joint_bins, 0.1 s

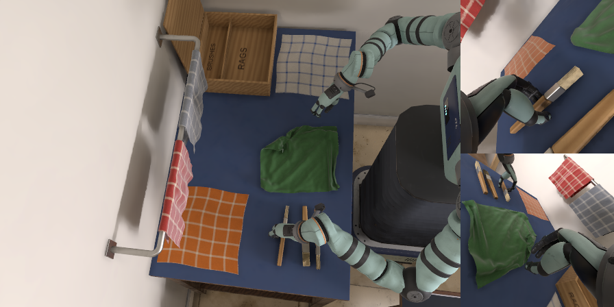R joints 27 41 -29 134 60 -92 53, 413 -111 111, 11 8 -99, 81 57 13, 18, tips 13 24 105, 18 55 105, 4 55 105. L joints 20 35 -13 107 48 -88 52, 506 278 17, 0 0 -100, -100 0 0, 31, tips 13 -17 104, 17 -61 106, 3 -61 106. Torso joints 237. Base. Camera 519 560 1364, 13 -37 -92, -99 -12 -9

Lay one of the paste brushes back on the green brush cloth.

128 128 128 128 128 128 128 58 128 128 128 128 128 128 128 128 128 128 128 128 128 128 128 128 66 128 128 128 128 128 128 128 128 128 128 128 128 128
